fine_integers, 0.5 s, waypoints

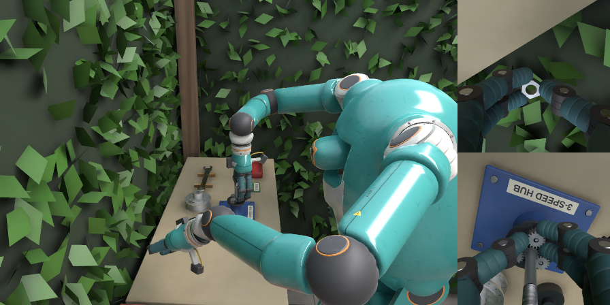R 383 -142 73, 0 1 -100, -37 93 1, 7, tips 0 -13 145, 12 11 146, -12 11 147. L 569 164 94, 66 -44 -61, 67 71 22, 6, tips 0 13 145, 12 -9 147, -12 -12 146. Base. Camera 355 895 652, 6 -92 -39, -100 -6 -1
38304,-14191,7345,-5937,30831,109,699,0,-1306,14509,1152,1059,14612,-1151,1148,14666,56934,16440,9366,9314,20244,-1705,650,0,1294,14506,1151,-894,14696,-1152,-1237,14579,0,0,0

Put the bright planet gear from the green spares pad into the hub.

38316,-14178,7382,-5933,30831,109,1524,0,-1605,14535,1151,1580,14634,-1151,1629,14692,56913,16447,9368,9318,20245,-1697,0,0,494,14199,1151,-306,14444,-1151,-572,14308,2,13,3
